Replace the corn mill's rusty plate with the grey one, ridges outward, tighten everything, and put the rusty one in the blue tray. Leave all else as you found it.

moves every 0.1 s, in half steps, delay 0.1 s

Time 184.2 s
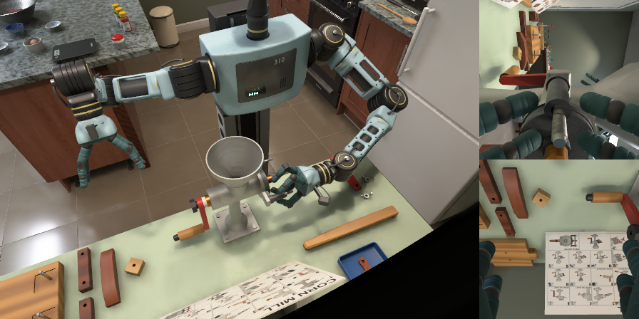C549 R418636360518587454593500537112t519434631i519566631m481566631r481434631e388637440 L514666362407499463501400501030t519523609i519477609m481477609r481523609e612660442

hold
hold
hold
hold
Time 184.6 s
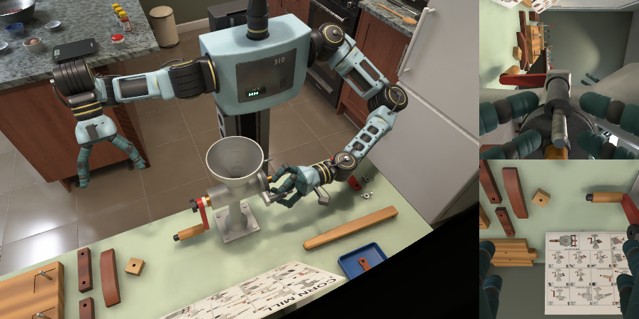C549 R418636360518587454593500537112t519434631i519566631m481566631r481434631e388637440 L514666362407499463501400501030t519523609i519477609m481477609r481523609e612660442

L515500508
L532500514
L556500524
L578500534500500498500
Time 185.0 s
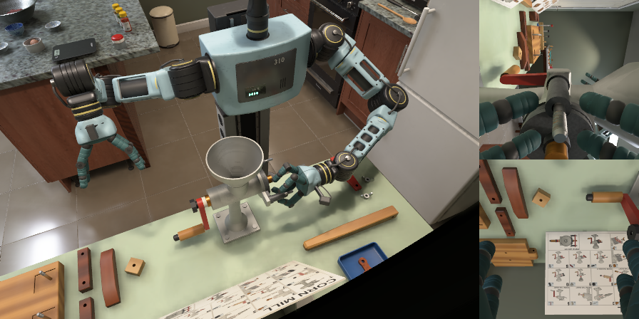C549 R418636360518587454593500537112t519434631i519566631m481566631r481434631e388637440 L514666363407499463501400501030t519523609i519477609m481477609r481523609e613659443

L598500547505500489500
L612504556511500474500t500504502i500496502m500496502r500504502e576422568
L623508571518502453500t500505503m500496503e583376572
L630514581526502434500t500504502
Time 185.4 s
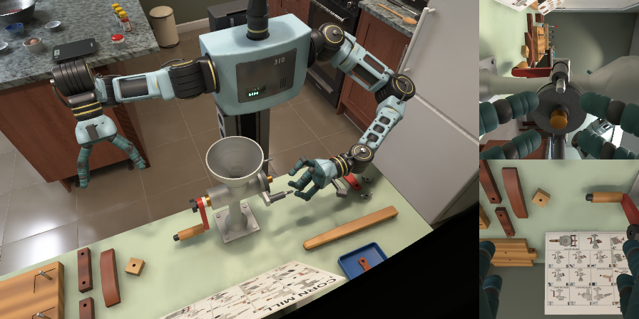C549 R418636360519587454593500537112t519434631i519566631m481566631r481434631e388638440 L526667367407502463498400499030t519523609i519477609m481477609r481523609e622655452

L632524590533502415500m500498501r500502501
L631534594540500405500
L629548595542500395500
L625558595546500388500
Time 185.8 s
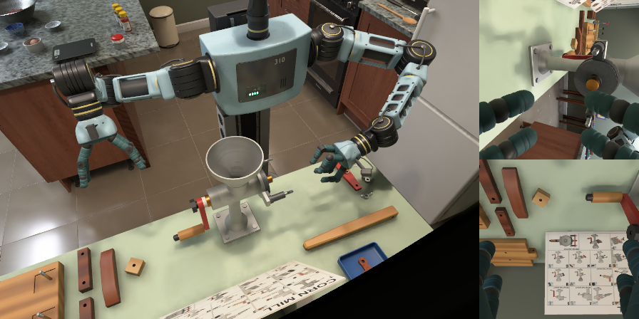C549 R419636360518587454593500537112t519434631i519566631m481566631r481434631e388637440 L545670380414538466465407487038t519527611i519473611m481473611r481527611e632632464

L623566594545500383500
L620570589546498381500e487430476
L610572581541498391500e483440459
L594570568535498406500
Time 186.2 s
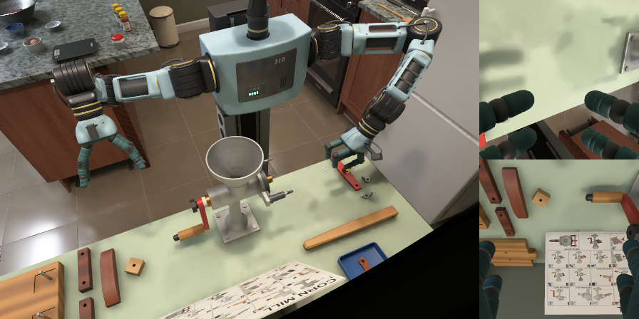C549 R419636360518587454593500537112t519434631i519566631m481566631r481434631e388637440 L567682397455588484418452468038t519527611i519473611m481473611r481527611e633618468

L568562550525500430500
L542550531515500454500
L520532517
hold
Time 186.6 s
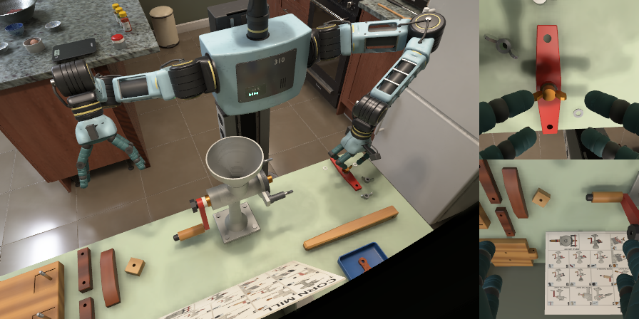C549 R418636360518587454593500537112t519434631i519566631m481566631r481434631e388637440 L579692406493600498407492463038t519527611i519473611m481473611r481527611e630613461

hold
hold
hold
L501500502
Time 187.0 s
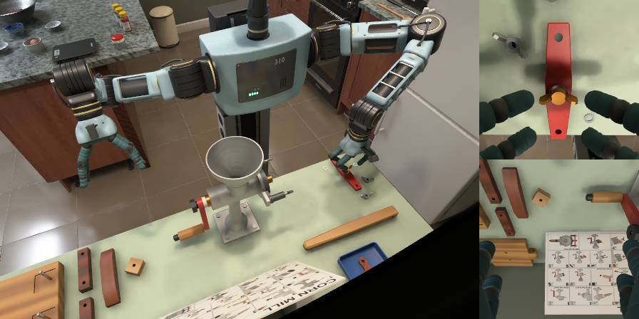C549 R419636360518587454593500537112t519434631i519566631m481566631r481434631e388638440 L581695407500600500407500463038t519527611i519473611m481473611r481527611e630613460

hold
hold
hold
hold
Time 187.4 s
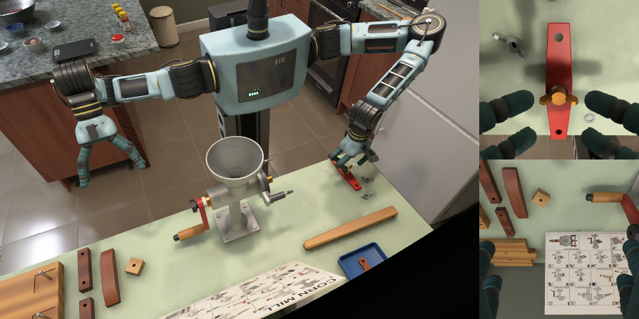C549 R418636360518587454593500537112t519434631i519566631m481566631r481434631e388638440 L581695407500600500407500463038t519527611i519473611m481473611r481527611e630613460

hold
L501512502
L501526502
L501548504
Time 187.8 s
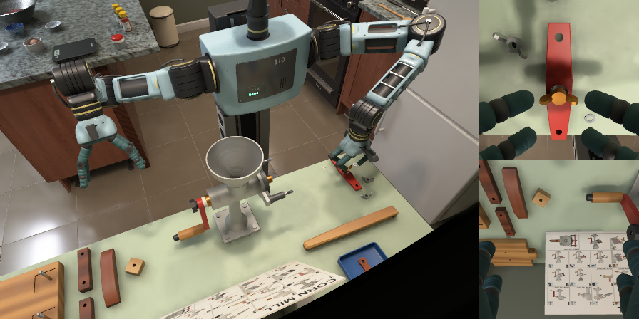C549 R418636360518587454593500537112t519434631i519566631m481566631r481434631e388638440 L581695407500600500407500463038t519527611i519473611m481473611r481527611e630613460

L501560502
L501566504e501540486
L500560502e499540485
L499548504
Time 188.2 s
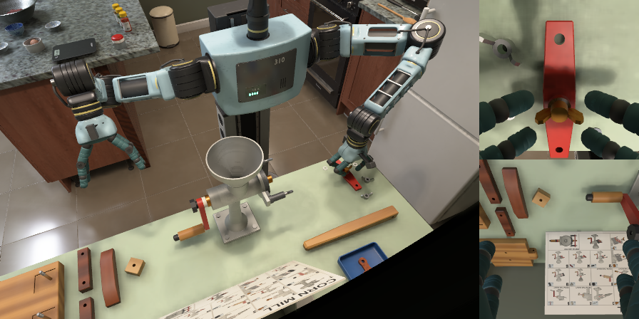C549 R418636360518587454593500537112t519434631i519566631m481566631r481434631e388637440 L581702407500600500407500463038t519527611i519473611m481473611r481527611e630617457

L500532502
hold
hold
L501502502
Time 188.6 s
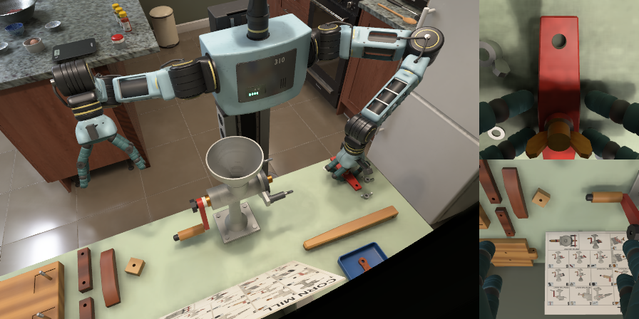C549 R419636360518587454593500537112t519434631i519566631m481566631r481434631e388638440 L581710407500600500407500463038t519527611i519473611m481473611r481527611e629621456

Lt500497498i500503498m500503498r500497498
hold
Lt500497498i500503498m500503498r500497498
Lt500496499i500504499m500503499r500496499
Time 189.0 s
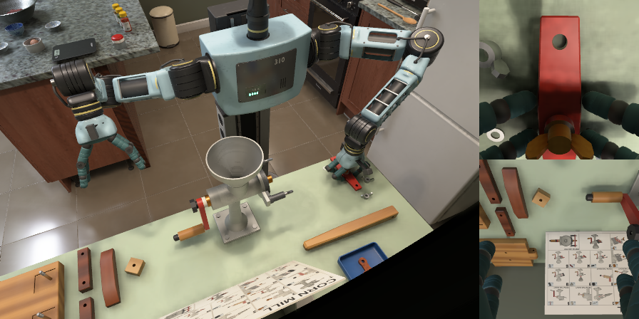C549 R418636360518587454593500537112t519434631i519566631m481566631r481434631e388638440 L581710407500600500407500463033t519525610i519475610m481475610r481525610e630621456

Lt500495500i500505500m500504500r500496500
Lt500495500i500505500m500505500r500495500
Lt500499500i500501500m500501500r500499500
Lt500497497i500506496m500505496r500495496
Lt500493495i500511493m500511493r500490493
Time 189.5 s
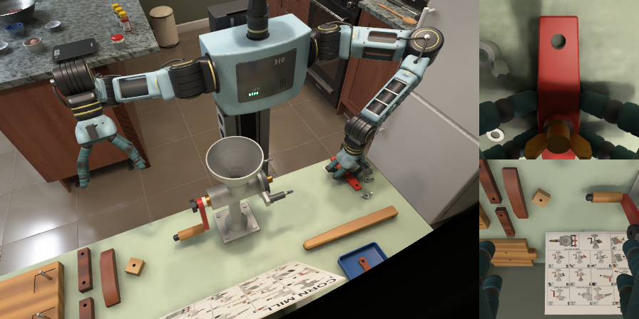C549 R418636360518587454593500537112t519434631i519566631m481566631r481434631e388638440 L581710407500600500407500463027t519521610i519478610m481478610r481522610e630621456

Lt500491494i500515491m500514491r500486491
Li500514491
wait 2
L500488502i500513492
L500474502
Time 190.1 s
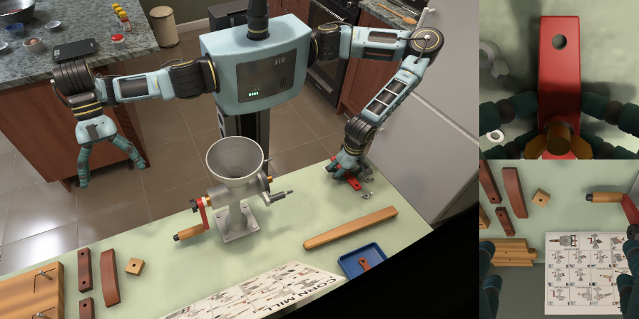C549 R419636360518587454593500537112t519434631i519566631m481566631r481434631e388638440 L581710407500600500407500463025t519521608i519479609m481479609r481521608e630621456

L498448501
L494424499499500506500
L480402491493500521500
L460394480486500540500
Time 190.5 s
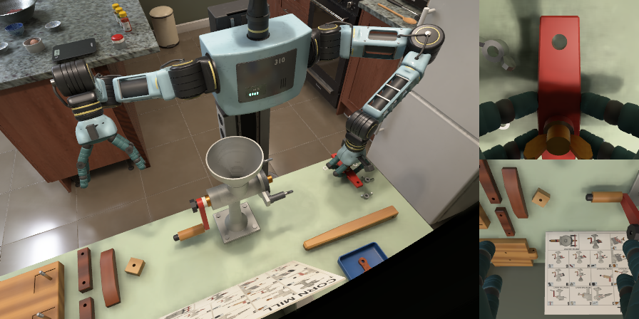C549 R419636360518587454593500537112t519434631i519566631m481566631r481434631e388638440 L581705407500600500407499463025t519521608i519479609m481479609r481521608e630619458

L430396464476500566500
L409400453466500586500
L393404443461500602500e513530555
L388406437457500609500
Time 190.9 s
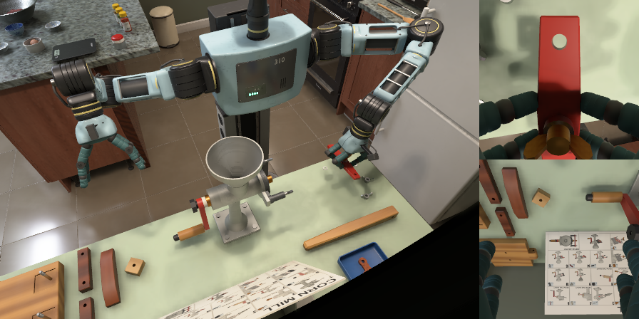C549 R418636360519587454593500537112t519434631i519566631m481566631r481434631e388638440 L571689402472596490411470465025t519521608i519479609m481479609r481521608e633619466

L382412434454500612500
L379420431454498610500
L374438428457496607500
L370454427461494600500
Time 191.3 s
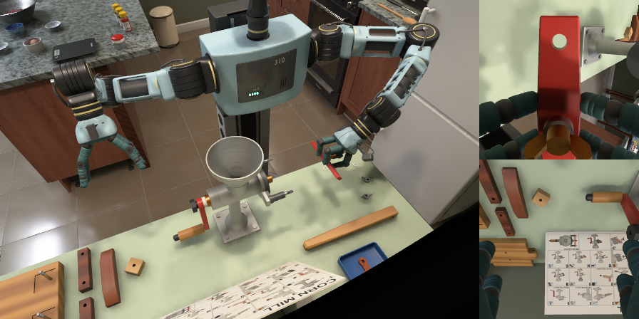C549 R419636360518587454593500537112t519434631i519566631m481566631r481434631e388638440 L551675393425561473443421479025t519520608i519479609m481479609r481521608e634626470

L373470430466494586500
L381482438472492571500
L406488454481494551500
L431494471
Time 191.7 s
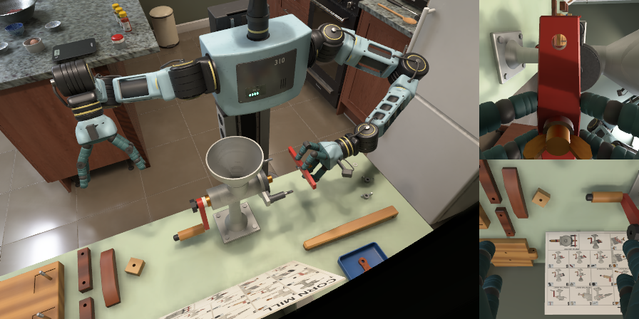C549 R419636360518587454593500537112t519434631i519566631m481566631r481434631e388638440 L530668381407515466486401495025t519520608i519479609m481479609r481521608e628647460

L461496484494496515500
hold
hold
hold
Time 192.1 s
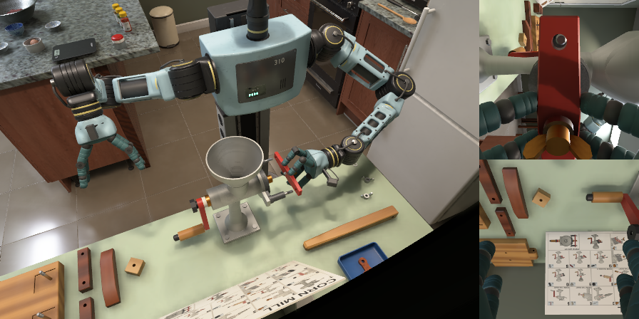C549 R418636360518587454593500537112t519434631i519566631m481566631r481434631e388638440 L522667377407501464499400500025t519520608i519479609m481479609r481521608e622658455

hold
L499498504
L495498503500498498500
L493496502501498496500
